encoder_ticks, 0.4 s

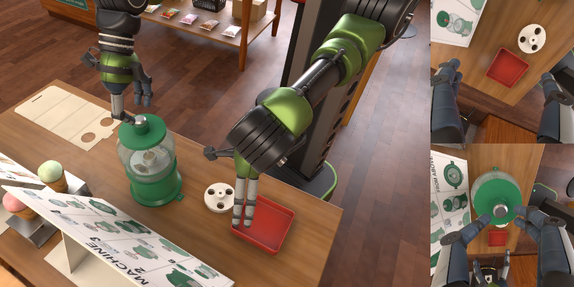R joints -17 33 67 7 -68 167, 673 -33 1073, -12 -6 -99, -87 -48 14, 36, tips 0 -27 146, 12 26 147, -12 26 147. L joints 5 29 55 26 -112 41, 594 221 965, 6 0 -100, -73 -68 -4, 126, tips 0 75 145, 12 -74 147, -12 -74 147. Torso joints 836. Base. Camera 873 438 1502, -45 -49 -75, -74 67 0
1857,2423,2811,2129,1269,3948,36,0,-27,146,12,26,147,-12,26,147,2106,2377,2672,2340,779,2512,126,0,75,145,12,-74,147,-12,-74,147,836,0,0,2048

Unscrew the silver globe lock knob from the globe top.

1853,2417,2760,2099,1336,4001,37,0,-28,146,12,27,147,-12,27,147,2106,2377,2672,2340,778,2512,126,0,75,145,12,-74,147,-12,-74,147,836,0,0,2048
